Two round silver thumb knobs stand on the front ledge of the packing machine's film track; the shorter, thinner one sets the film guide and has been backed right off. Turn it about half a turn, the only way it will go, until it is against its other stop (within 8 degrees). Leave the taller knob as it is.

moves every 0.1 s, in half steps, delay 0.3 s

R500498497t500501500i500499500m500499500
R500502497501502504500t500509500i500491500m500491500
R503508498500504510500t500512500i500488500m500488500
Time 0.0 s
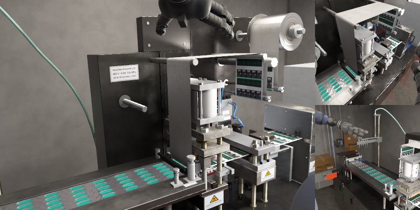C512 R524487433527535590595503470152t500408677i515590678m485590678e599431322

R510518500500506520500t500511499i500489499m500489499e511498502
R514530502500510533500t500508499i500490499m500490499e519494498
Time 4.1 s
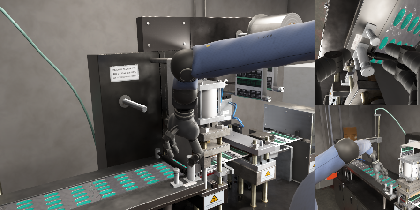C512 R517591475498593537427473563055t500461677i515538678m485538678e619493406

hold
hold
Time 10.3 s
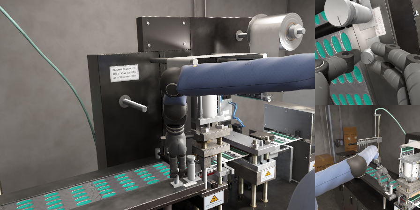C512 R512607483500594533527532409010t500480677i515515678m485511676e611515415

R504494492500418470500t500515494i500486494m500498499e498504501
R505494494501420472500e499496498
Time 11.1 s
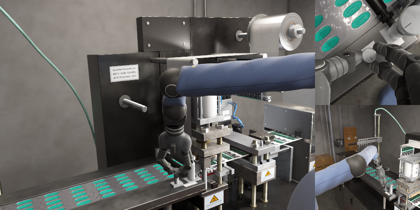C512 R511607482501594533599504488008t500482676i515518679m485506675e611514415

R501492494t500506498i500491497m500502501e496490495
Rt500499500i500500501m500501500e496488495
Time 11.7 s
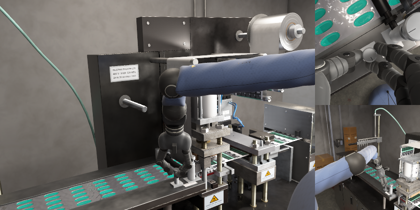C512 R511607482501595533600503491009t500482676i515520680m485507676e610512414

R496486491t500483501i500516498m500527502e502512503
R495474486t500477501i500521499m500529502e500504500
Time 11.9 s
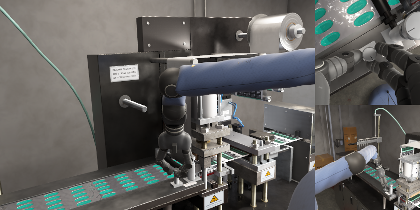C512 R511607482501594533600503491014t500480676i515522680m485509675e610512414

R496460481t500481500i500518499m500524501e499494498
R497446470t500489500i500511500m500514501e502472489
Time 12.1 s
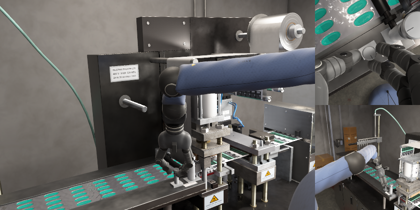C512 R511606481500595533600503491025t500474676i515526679m485517676e610513414

R500436460e504440475
R509430446e510404457
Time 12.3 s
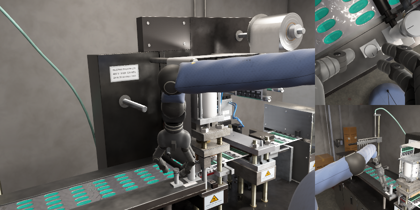C512 R510604480501594533600503491048t500463677i515536678m485532677e610512414

R522428433e522382443
R532436423500500500500m500501500e531378434
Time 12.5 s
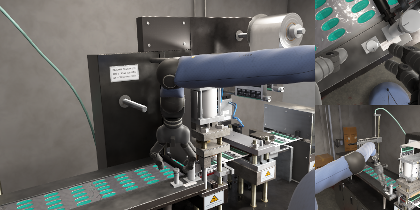C512 R510597476501594533600503491070t500453677i515546678m485544678e611505411

R536446418e532384429
R538458421e535406436
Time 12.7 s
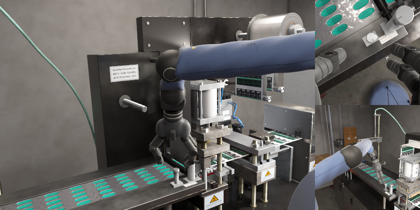C512 R511590470501594533600503491071t500453677i515546678m485546678e613492405

R537470430e538442461
R527482450
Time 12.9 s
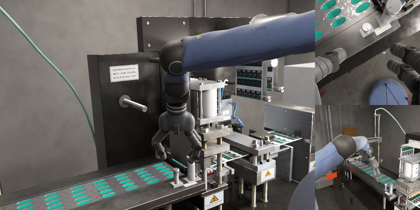C512 R514583462501594534600503491071t500453677i515546678m485546678e616479397

R516490471
R505496486
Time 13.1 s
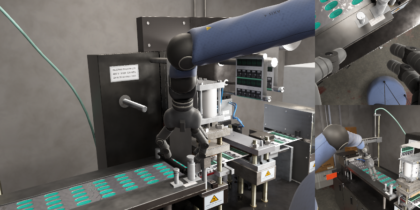C512 R518579454501594534600503491071t500453677i515546678m485546678e620472392

hold
hold
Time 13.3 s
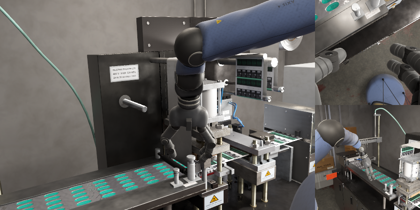C512 R521578449500594534600503491071t500453677i515546678m485546678e622470391

hold
R500498497
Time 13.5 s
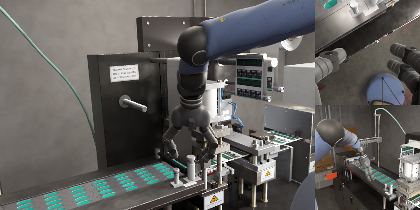C512 R521578448500594534600503491071t500453677i515546678m485546678e623470391

hold
R500500497
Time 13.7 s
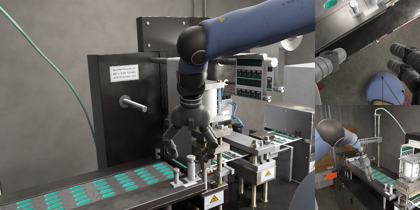C512 R521578448501594533600503491071t500453677i515546678m485546678e623470391

hold
R499500498
hold
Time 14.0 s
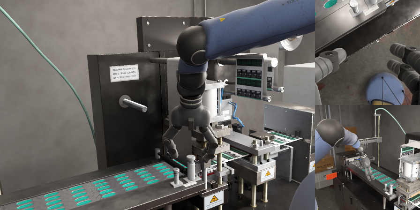C512 R521578448501594533600503491071t500453677i515546678m485546678e623470391

hold
hold
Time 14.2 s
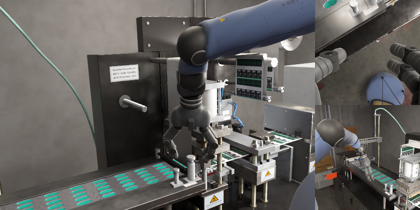C512 R521578448501594533600503491071t500453677i515546678m485546678e623471391

hold
hold
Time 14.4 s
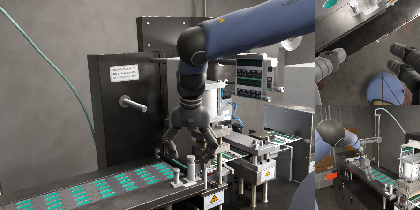C512 R521578448501594533600503491071t500453677i515546678m485546678e623471391

hold
hold
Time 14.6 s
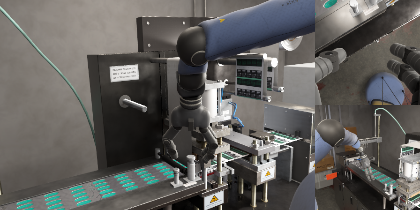C512 R521578448501594533600503491071t500453677i515546678m485546678e623471391

hold
hold
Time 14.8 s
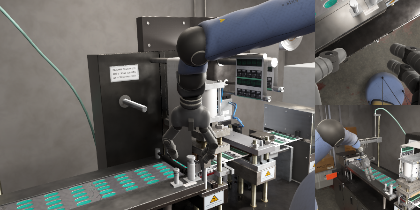C512 R521578448501594533600503491071t500453677i515546678m485546678e623471391

hold
hold
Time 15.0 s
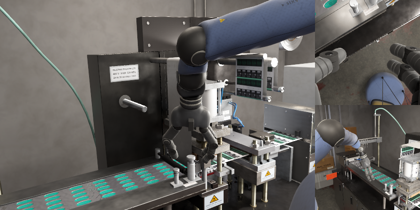C512 R521578448501594533600503491071t500453677i515546678m485546678e623471391

done
